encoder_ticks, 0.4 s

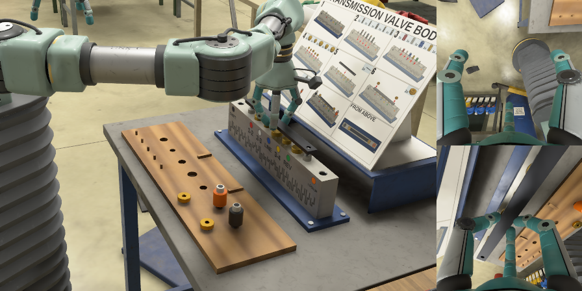R joints 92 62 -87 81 -129 114 9, 521 -473 132, 4 -2 -100, -88 47 -4, 21, tips 0 -25 146, 12 10 143, -11 10 143. L joints 113 30 -87 105 -109 121 -54, 439 109 281, 0 0 -100, 0 -100 0, 142, tips 0 82 147, 71 -41 147, -71 -41 147. Torso joints 377. Base. Camera -411 -1007 644, 71 52 -48, 61 -79 4
3095,2758,1054,2972,577,3340,2153,21,0,-25,146,12,10,143,-11,10,143,3329,2387,1053,3243,808,3425,1431,142,0,82,147,71,-41,147,-71,-41,147,377,0,0,2048

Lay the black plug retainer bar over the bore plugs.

3085,2759,1057,2974,579,3329,2159,7,0,-15,142,8,5,141,-8,5,141,3329,2387,1053,3243,808,3425,1432,142,0,82,147,71,-41,147,-71,-41,147,377,0,0,2048
